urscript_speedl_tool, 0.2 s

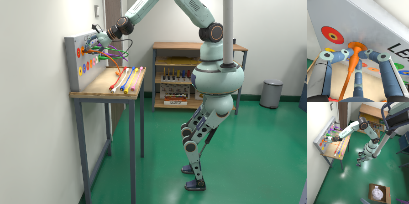R -367 201 1328, -86 51 3, 4 2 100, 17, tips 0 -20 145, 8 5 142, -16 11 145. Base. Camera 1245, 1 36 93, 100 -1 0

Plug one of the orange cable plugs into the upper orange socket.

speedl(in_tool([0.049, 0.056, -0.080, 0.00, 0.00, 0.00]), a=5)
rq_move(217)
set_thumb([0.000, -0.006, 0.001])
set_index([0.005, 0.004, 0.000])
set_middle([-0.005, 0.003, 0.001])
set_base([0.000, 0.000, 0.00])
